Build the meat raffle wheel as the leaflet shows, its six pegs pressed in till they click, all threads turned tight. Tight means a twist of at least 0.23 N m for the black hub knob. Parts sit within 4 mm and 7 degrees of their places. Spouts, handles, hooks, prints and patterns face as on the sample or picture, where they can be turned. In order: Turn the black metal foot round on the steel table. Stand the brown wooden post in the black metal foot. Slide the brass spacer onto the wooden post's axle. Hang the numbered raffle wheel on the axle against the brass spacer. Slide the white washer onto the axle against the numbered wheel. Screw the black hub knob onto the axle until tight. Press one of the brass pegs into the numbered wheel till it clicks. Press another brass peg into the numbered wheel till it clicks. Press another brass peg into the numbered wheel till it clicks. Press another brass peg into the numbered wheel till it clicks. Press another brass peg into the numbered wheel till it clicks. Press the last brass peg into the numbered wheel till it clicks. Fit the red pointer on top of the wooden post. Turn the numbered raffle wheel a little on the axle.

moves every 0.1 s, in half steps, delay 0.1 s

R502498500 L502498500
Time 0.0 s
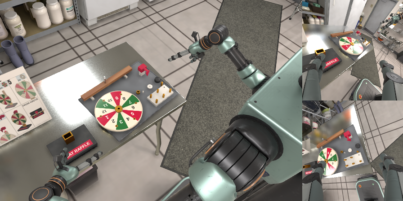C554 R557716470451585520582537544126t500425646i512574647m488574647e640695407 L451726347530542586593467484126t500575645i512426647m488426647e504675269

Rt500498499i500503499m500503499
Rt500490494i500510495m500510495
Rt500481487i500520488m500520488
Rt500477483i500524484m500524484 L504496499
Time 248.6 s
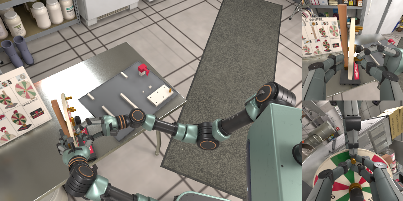C554 R449717365408490463490414549000t500491646i512512647m488501644e581731372 L445712356470549582594500535038t500528646i512473647m488473647e536707284

R499486506484500493500 L500496500t500494500i500506500m500506500
R498480509477500491500 L498496500498498499500t500498500i500502500m500501500
R497478513471500488500 L498498499t500495499i500502499m500504499
R497476515468500487500 Lt500498500i500503500m500502500
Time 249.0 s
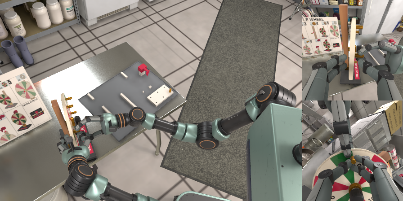C554 R448715366407489464486421560000t500491646i512512647m488501644e581731372 L445712356469550581593500536025t500521646i512479647m488479647e535706284

R496476517466500487500 L500498498t500496499i500503499m500503499
R494478518466500487500 Lt500501500i500502500m500501500
R492478520466500487500 Lt500501500
R493480522466500487500
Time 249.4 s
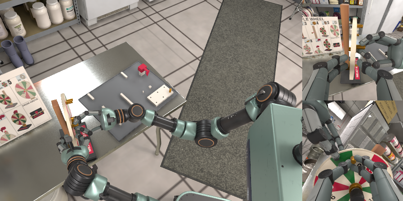C554 R447710370406489467480439577000t500491646i512512647m488501644e579730374 L444712356469550581593500536020t500519645i512481646m488482646e535705284

R493482522466500485500
R493484522466500485500
R493486522466500487500
R491488525464500488500
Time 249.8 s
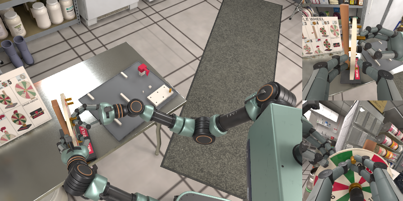C554 R445707375405491469475461589000t500491646i512512647m488501644e577729377 L444712356469550581593500536021t500520645i512481646m488482646e535705284

R491490525464500486500
R491490525466502485500
R493494524470502486500
R494496520473500490500
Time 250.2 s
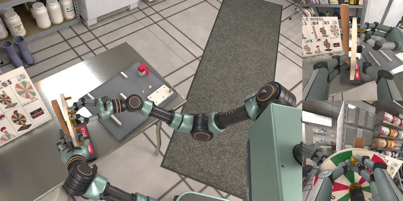C554 R443705380404492472473486595000t500491646i512512647m488501644e575727380 L444712356469550581593500536021t500520645i512481646m488482646e535705284

R495496515480500492500
R498498509486500495500
hold
R501498498498500499500
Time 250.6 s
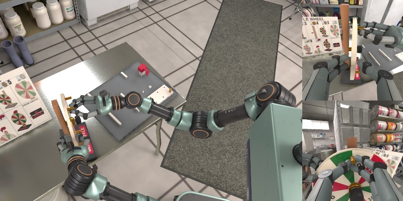C554 R442705383404493473473500596000t500491646i512512647m488501644e574726382 L444712356469550581593500536021t500520645i512481646m488482646e535705284

R501498498
hold
Rt500504498i500490496 Lt500496500i500504500m500504500
Rt500502499i500497499 Lt500495500m500505500
R504498499t500499500i500501500m500501500 Lt500495500i500505500m500505500
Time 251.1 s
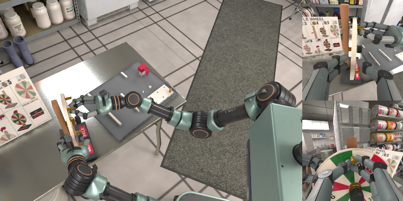C554 R442705383404493473473501596000t500491646i512512647m488501644e574726382 L444712356469550581593500536020t500519645i512482646m488482647e535705284

R508498500t500498500i500502500m500502500 L504498499t500495500i500505500m500505500
R511498504t500496500i500503499m500504500 L504498499500500502500t500497500i500505500m500505500
R520498508t500495500i500504499m500505500 L504500499t500501500i500505500m500505500
R532498513502500500500t500491500i500508499m500513502 L504500499502498501500t500498500i500501500m500501500
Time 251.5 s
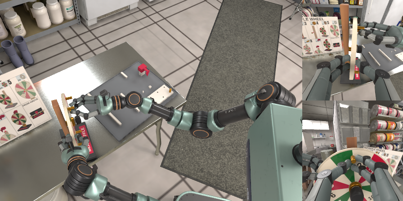C554 R443705384404494473473501596003t500489646i512515648m488503643e575726383 L444712356469550581593500536010t500514646i512487647m488488647e535706284

R547504524505498495500i500505500m500513503 Lt500492497i500503498m500503498
R557512534509496488500i500502500m500511503 Lt500487495i500505497m500506497
R566520546512492483500 Lt500485493i500509496m500510495
R572526551515490478500m500504501 L504500499t500487494
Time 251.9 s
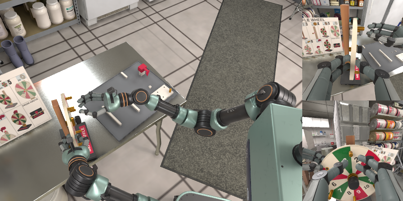C554 R451707388404499471471499596020t500480646i512520647m488516646e582730388 L444713356468549581593500536008t500513646i512488646m488488647e536707284

R575532556520490473500m500502500 L504500499502500500500
R578534560522490470500
R575534558520490471500
R575532556520488471500
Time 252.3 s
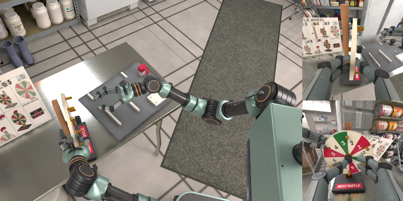C554 R464713398407517467465493594022t500480646i512520647m488519647e593729404 L445713356468548582593500536007t500513645i512488646m488488646e536707284

R575534556520488471500
R575534558522488470500
R575534558522490470500
R575534556520490473500
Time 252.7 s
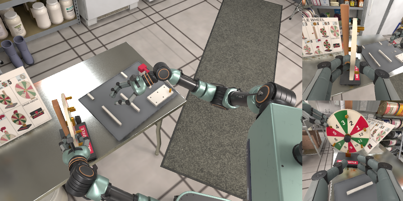C554 R482722411417543464455488588022t500480646i512520647m488519647e604723420 L445713356468548582593500536007t500513645i512488646m488488646e536707284

R575536556520488471500
R575534556520488471500
R575534558522490470500
R577536556522490470500
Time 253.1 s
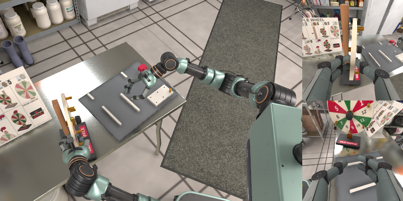C554 R497730423431564465446486583022t500480646i512520647m488519647e613713432 L445713356468548582593500536007t500513645i512488646m488488646e536707284

R575536556522488470500
R574534554520488471500
R575536556522490470500
R577536556522490470500
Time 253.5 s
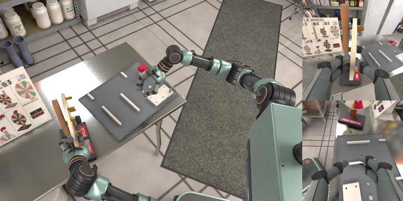C554 R513738435449581471437487576022t500480646i512520647m488519647e620704439 L445713356468548582593500536007t500513645i512489646m488488646e536707284

R575536556522490470500
R575536558522490470500
R574536554520490471500
R576536554520488471500
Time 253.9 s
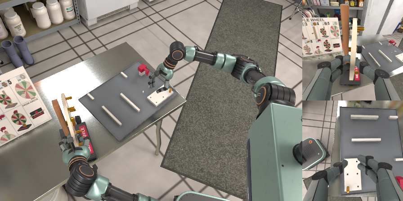C554 R527745446466592480430490571022t500480646i512520647m488519647e625698442 L445713356468548582593500536007t500513645i512489646m488488646e536707284

R574536552520488471500
R570538551520490473500
R562542545519492475500
R549546534516494480500
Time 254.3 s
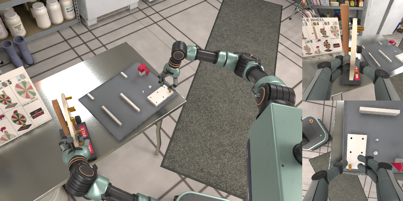C554 R544755459489599493422497563022t500480646i512520647m488519647e627696443 L445713356468548582593500536007t500513645i512489646m488488646e536707284

R531546517509496488500
R516546508
R507538503
R504526499502500500500
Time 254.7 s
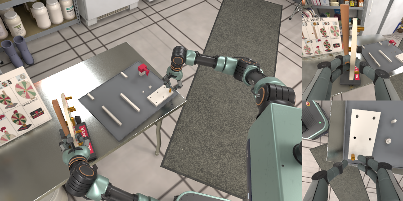C554 R551765464500600499420500560022t500480646i512520647m488519647e627701440 L445713356468548582593500536007t500513645i512489646m488488646e536707284

R501516498
R501508498
hold
hold
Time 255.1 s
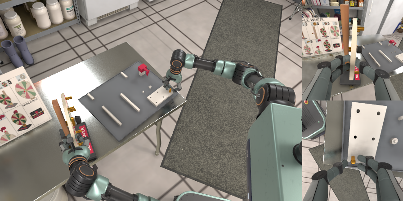C554 R551769464500600500420500560022t500480646i512520647m488519647e627705439 L445713356468548582593500536007t500513645i512489646m488488646e536707284

hold
Rt500506500i500495500m500495500
R500498500
Rt500506500i500495500m500495500
Rt500506500i500495500m500495500
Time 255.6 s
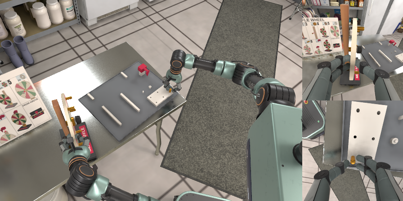C554 R551769464500600500420500560014t500484646i512516647m488515647e627705438 L445713356468548582593500536007t500513645i512489646m488488646e536707284

Rt500506500i500495500m500495500
Rt500506500i500495500m500495500
Rt500501500i500499500m500495500
Rm500495500
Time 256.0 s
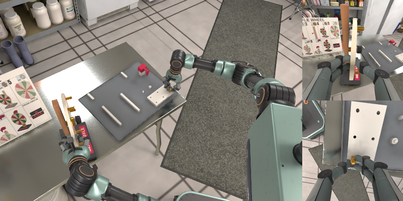C554 R551769464500600500420500560005t500489646i512513648m488510647e626705438 L445713356468548582593500536007t500513645i512489646m488488646e536707284

Rm500495500
Rt500507497i500494498m500498499
R501496498t500512495i500491497m500495497
R501492498t500515493i500487495m500493496
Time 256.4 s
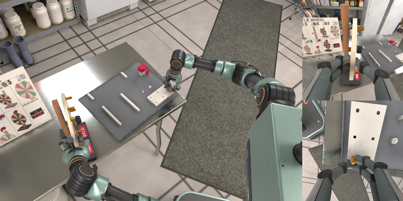C554 R551769465500600500420500560001t500490646i512513647m488505646e626705438 L445713356468548582593500536007t500513645i512489646m488488646e536707284

R501486498
R501478498t500511495i500485494m500496498
R499468494500500502500
R492460485499498504500
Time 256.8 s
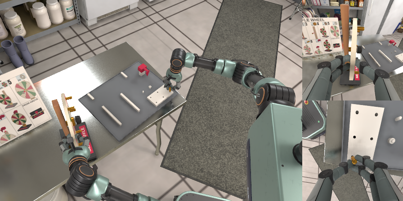C554 R551767464500600500420500560000t500493645i512513648m488502644e627704439 L445713356468548582593500536007t500513645i512489646m488488646e536707284

R479454472496496511500
R465454457494494520500
R451456442494492528500
R440460430493490532500
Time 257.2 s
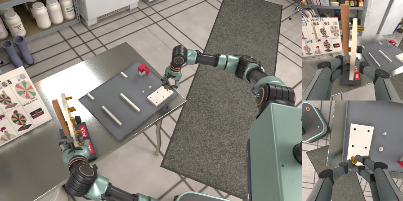C554 R545758458490599498419493558000t500493645i512513648m488502644e628698442 L445713356468548582593500536007t500513645i512489646m488488646e536707284

R435466427494490534500
R433468425494490536500
R433468423494490536500
R435468423496490536500
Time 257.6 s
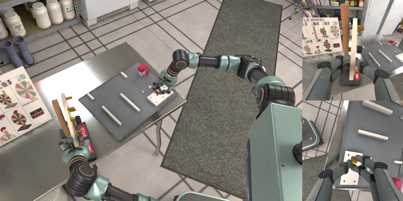C554 R531751444467594493419475553000t500493645i512513648m488502644e630697443 L445713356468548582593500536007t500513645i512489646m488488646e536707284

R435468425496488536500
R433468423496488536500
R430470422497488538500
R430470420497488538500
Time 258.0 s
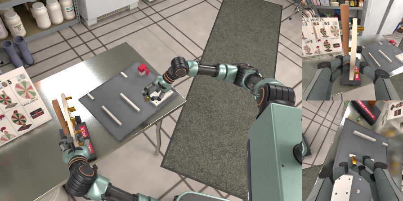C554 R516745428446583487423457547000t500493645i512513648m488502644e627706437 L445713356468548582593500536007t500513645i512489646m488488646e536707284

R432470421496488536500
R432468420495488538500
R430466420495488538500
R432466421497488538500t500510496i500484493
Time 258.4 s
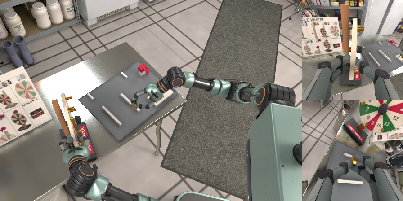C554 R501739413427566480433439542000t500493645i512513648m488502644e621721425 L445713356468548582593500536007t500513645i512489646m488488646e536707284

R432466421495490538500
R432466421495490538500
R435466423494492536500
R435466425494492536500
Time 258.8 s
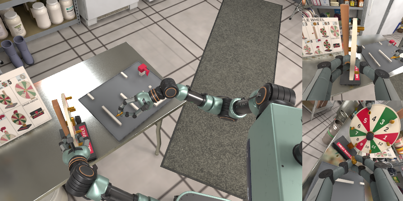C554 R486732397415544472448424540000t500492645i512513647m488502644e612732407 L445713356468548582593500536007t500513645i512489646m488488646e536707284

R435466425494492534500
R435462427492494535500
R435462427492494535500
R440464430492496535500
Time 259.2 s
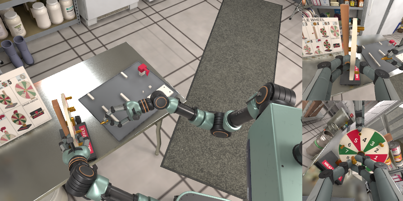C554 R473725384409523467464416541000t500492645i512513647m488502644e601737389 L445713356468548582593500536007t500513645i512489646m488488646e536707284

R446468439492496529500
R454474451495498522500
R466482467497498515500
R479490480
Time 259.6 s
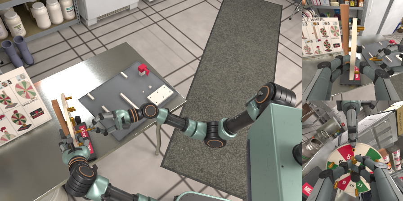C554 R460718370407501464482413545000t500492645i512513647m488502644e591736376 L445713356468548582593500536007t500513645i512489646m488488646e536707284

R488496491
R493496496
R495498497
R498498499 Lt500488495i500510496m500510497
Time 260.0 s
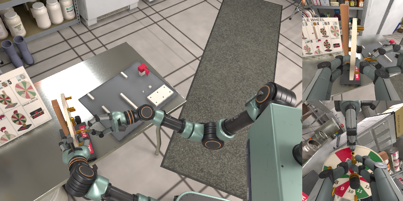C554 R457717368407499463483412545000t500492645i512513647m488502644e588735374 L445713356468548582593500536007t500513645i512488646m488488646e536707284

R498498499
hold
hold
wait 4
R501498498499500502500t500515492i500479490m500493496 Lt500482491i500514493m500515493
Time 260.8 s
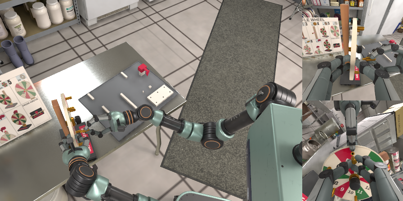C554 R456717368407499463483412545000t500492645i512513647m488502644e587734374 L445713356468548582593500536007t500513645i512489646m488489647e536707284

R499498496499502504500t500519490i500476488m500490495 Lt500478489i500517492m500518492
R497500495497502507500m500490495
R497498495497502507500
R494498493496502507500
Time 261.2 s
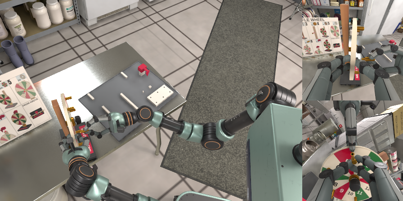C554 R455718368407496464486413546000t500493645i512513647m488499643e587734373 L445713356468548582593500536006t500512645i512489646m488489646e536707284

R492498494498502509500i500476488
R492500494497502507500
R493500496499500504500
R493496496499500502500
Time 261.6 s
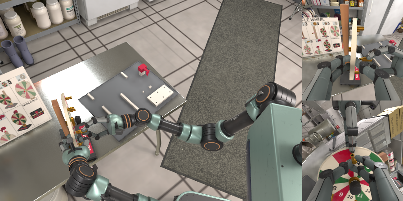C554 R454718367407491465491413548000t500493645i512513647m488499643e586734372 L445713356468548582593500536006t500512645i512489646m488489646e536707284

R493496496
R495496495
R495498495
R495498495
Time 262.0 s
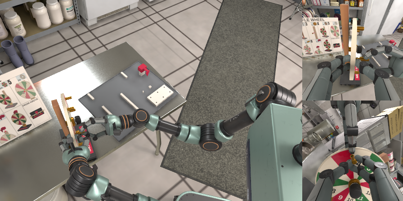C554 R452718366407490465491413549000t500493645i512513647m488499643e584733371 L445713356468548582593500536006t500512645i512489646m488489646e536707284

R495498495 L504498499
R497496497 L506498501
R497496497 L509498502
R495496495 L513498503
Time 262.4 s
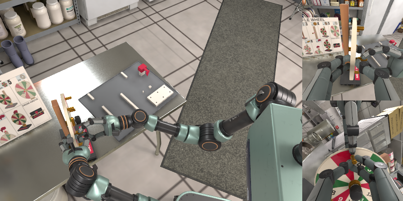C554 R451718365407490465491413549000t500493645i512513647m488499643e583732371 L445713356468548582593500537006t500512645i512489646m488489646e536707284

R495498495 L514498505500500500500
R495498495 L514498505
R494496493i500475487 L514498505i500519492m500520491
R492496494
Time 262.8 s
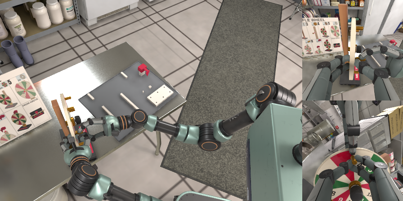C554 R450718365407490465491413549000t500493645i512513647m488499643e583732371 L445713356467548581593500537006t500511645i512487646m488488647e537708285

hold
L507498503
L504498501t500482490i500521490m500521490
R497496495 L502498500
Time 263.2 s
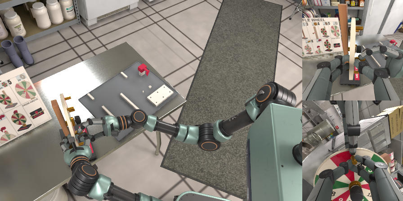C554 R450718365407490465491413549000t500494645i512513647m488499643e583732371 L445713356467548581593500538006t500510645i512487646m488487647e537708285

hold
L504498501
R500496498
hold
Lt500481490i500519492
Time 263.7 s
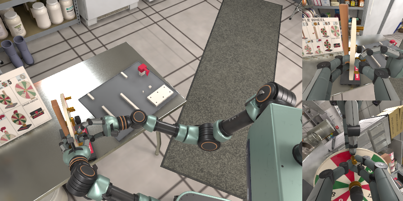C554 R450718365407490465491413549000t500493645i512513647m488499643e582732371 L445713356467548581593500537006t500511645i512488646m488488647e537708284

Lt500485493i500515494m500515494
L506498501t500495498i500505498m500505498
R501498498 L506498499t500501500i500499500m500499500
L506498499502500500500t500502500i500498500m500498500
L507498496502500501500t500503500i500498500m500498500
R501498498 L507498496t500504500i500497500m500497500
L508498498t500513500i500488499m500489499
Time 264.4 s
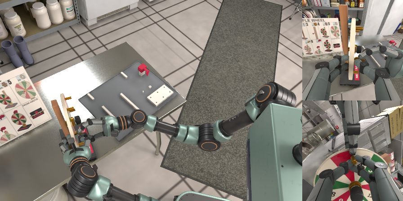C554 R450718365407490465491413549000t500493645i512512647m488499643e582732371 L445713356467547582593500537013t500514645i512483647m488483647e537708284

L508498500t500520500i500478499m500479498
R504498499 L508498500i500482500m500483499
L508498500t500511500i500491500m500491500
L508496500i500499500
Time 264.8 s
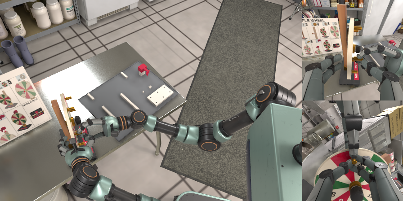C554 R450718365407490465491413549000t500493645i512512647m488499643e582732371 L447713356467547582593500537049t500532645i512465646m488466646e538709284

L511496502
Rt500517491
L509498502
L509498502
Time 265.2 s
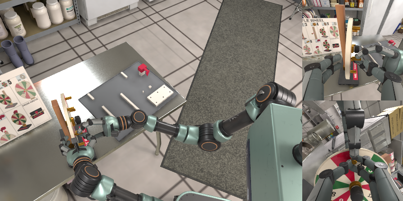C554 R450718365407490465491413549000t500493645i512512647m488499643e583732371 L448713356467547582593500537052t500535645i512465646m488466646e539710285

L507500504
L504502507
L501504512
L497506515
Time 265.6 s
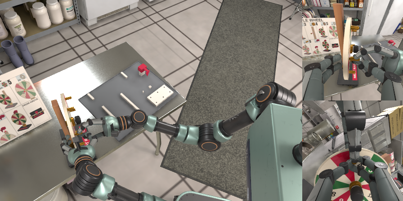C554 R450718365407490465491413549000t500493645i512512647m488499643e583732371 L448713357467547582593500537052t500535645i512465646m488466646e540711285

L497506513
L496506511
L498502509
L499500506
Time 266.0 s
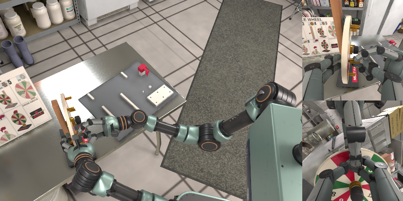C554 R450718365407490465491413549000t500493645i512512647m488499643e583732371 L447715360467547582593500537052t500535645i512465646m488466646e539709287

hold
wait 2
R501498498t500523488i500470484m500488493 Lt500495500i500505500m500505500
Rt500524486i500469482m500487492 L501498498
L500498498t500495500i500505500m500505500
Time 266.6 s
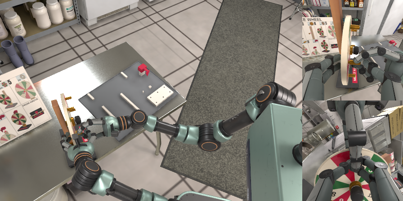C554 R450718365407490465491413549000t500493645i512512647m488498643e583732371 L447715361467547582593500537048t500533645i512467646m488468647e539709287

R500496498t500524486 Lt500495500i500505500m500505500
L500496498t500495500i500505500m500505500
R500496498 Lt500495500i500500501m500501500
R500496498 Lt500497499i500502499m500502499
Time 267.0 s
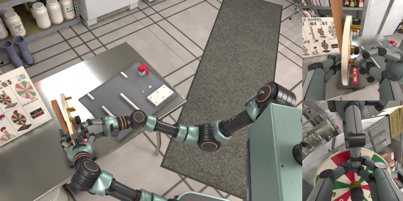C554 R449718365407490465491413549000t500493645i512512647m488498642e582732370 L446715361467547582593500537040t500528646i512471647m488471647e538708287

R497496497 L504498499t500487496i500510497m500510497
R497496497 L506500501t500477491i500520494m500520494
R495496497 Lt500470486i500526491m500527491
R495496495 L508498500502500500500t500472487i500526491
